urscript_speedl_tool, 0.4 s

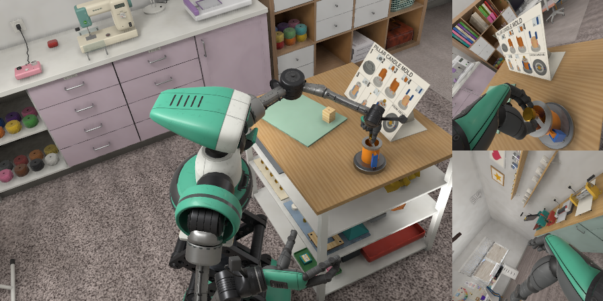R 90 857 572, 67 -9 74, 74 4 -67, 96, tips 15 -12 123, 21 106 124, 4 106 125, -13 107 122, -28 104 102. L 447 1209 1319, -1 100 1, -25 0 -97, 24, tips 16 -25 124, 24 -64 125, 6 -65 125, -10 -40 66, -21 -39 59. Base. Camera 1369, -9 67 74, 99 14 0

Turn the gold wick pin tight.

speedl(in_tool([0.000, 0.000, 0.000, 0.00, 0.00, 0.00]), a=5) # right
rq_move(0) # right
set_thumb([0.000, 0.000, 0.000]) # right
set_index([0.000, 0.000, 0.000]) # right
set_middle([0.000, 0.000, 0.000]) # right
set_ring([0.000, 0.000, 0.000]) # right
set_little([0.000, 0.000, 0.000]) # right
speedl(in_tool([0.000, 0.003, 0.002, 0.00, -0.01, 1.75]), a=5) # left
rq_move(235) # left
set_thumb([0.002, -0.017, -0.005]) # left
set_index([-0.002, 0.015, -0.003]) # left
set_middle([0.000, 0.013, -0.005]) # left
set_ring([0.000, 0.000, -0.009]) # left
set_little([0.002, -0.002, -0.007]) # left
set_base([0.000, 0.000, 0.000])
